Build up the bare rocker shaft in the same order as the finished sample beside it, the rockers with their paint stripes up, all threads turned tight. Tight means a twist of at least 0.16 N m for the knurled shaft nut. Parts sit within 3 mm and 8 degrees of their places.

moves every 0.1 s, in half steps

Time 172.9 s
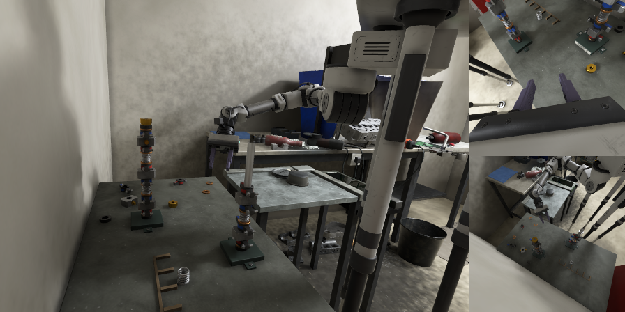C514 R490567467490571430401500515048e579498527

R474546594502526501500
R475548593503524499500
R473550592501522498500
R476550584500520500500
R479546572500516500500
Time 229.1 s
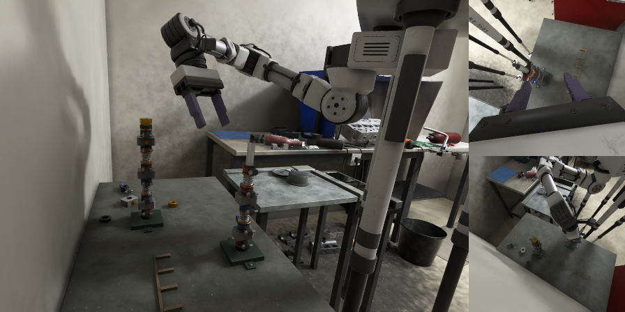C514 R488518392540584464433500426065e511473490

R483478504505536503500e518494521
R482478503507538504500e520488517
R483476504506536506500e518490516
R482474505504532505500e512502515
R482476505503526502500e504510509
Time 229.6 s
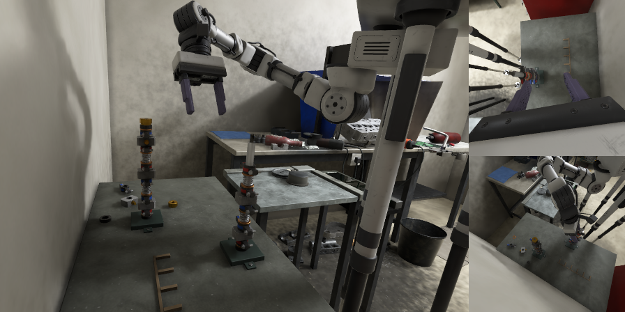C514 R483511393523588458412500452065e515471494

R488484504502516501500e500512504
R494494501502506501500e499506502
hold
R500500500
hold
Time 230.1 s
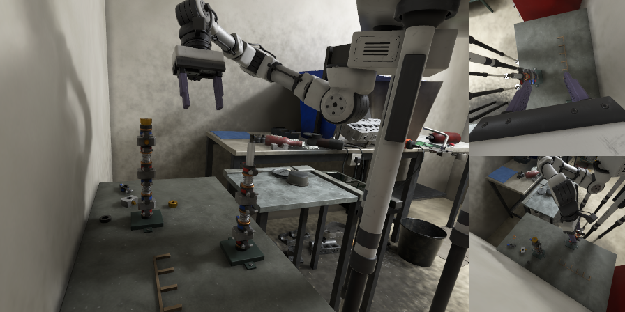C514 R481509394519588457409500459065e515473495

B500499504
B501495512
B501492519
B501493516
hold
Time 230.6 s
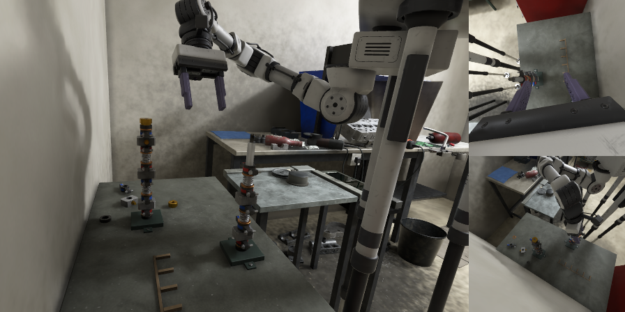C514 R483509390521588458411500455065e513473492

hold
hold
R489490517 B500500501
R477478537500502500500
R460476555502514501500
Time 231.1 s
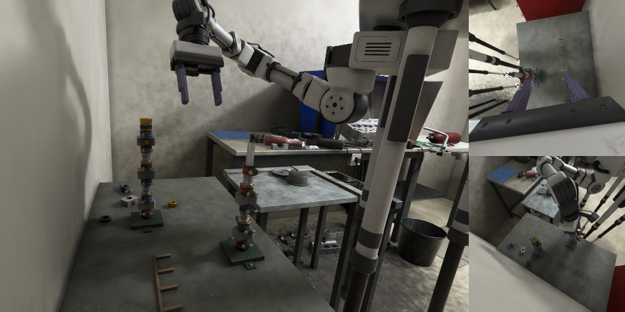C514 R480506395520588458410500456065e514473493

R450482568504524500500
R444486574506532501500
R444490574508536503500e531496529
R446494570508538503500e523506524
R447496566508538503500e522502521
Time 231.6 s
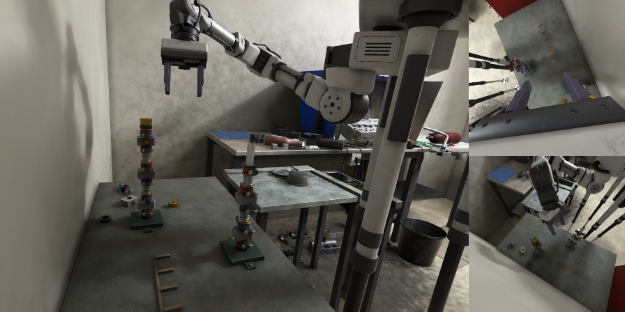C514 R466503414506591459401500486065e522472501

R450500561509538501500e524488515
R452502557507538500500e521484511
R453502556507536500500e511506512
R453504556507536500500e504514509
R454508554507538500500
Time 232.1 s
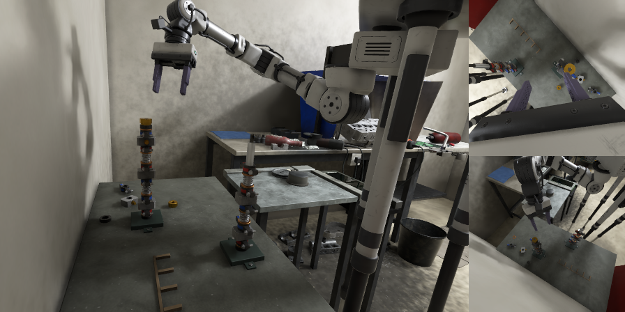C514 R453504430493594465402500521065e525472504

R455508552507538500500
R456508551508536498500e504490498
R455510550508536498500e492510497
R454516547507538497500e489514498
R455518545507538497500
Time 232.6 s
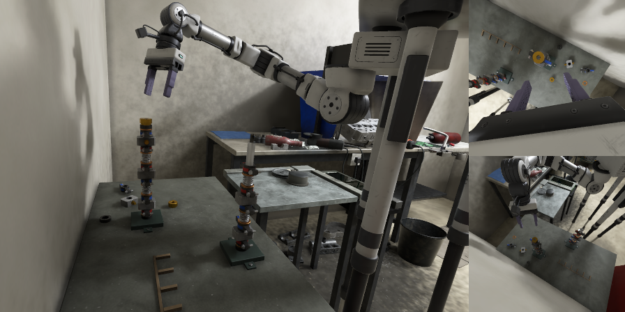C514 R441507444485596475416500554065e525472504

R458520544507538497500
R459522543507538497500
R457528542505538496500
R458532537505536496500
R460536534506536494500
